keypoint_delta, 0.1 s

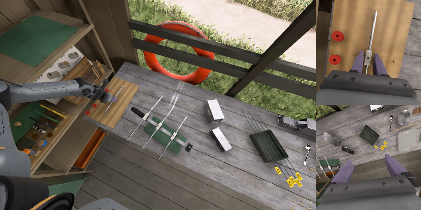R 633 310 72, 0 100 2, 87 1 -49, 94. L -321 768 428, 15 93 33, 91 0 -41, 30. Base. Camera 798, 0 90 44, 100 0 0

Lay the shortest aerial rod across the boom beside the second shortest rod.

L500500500473500512527500488
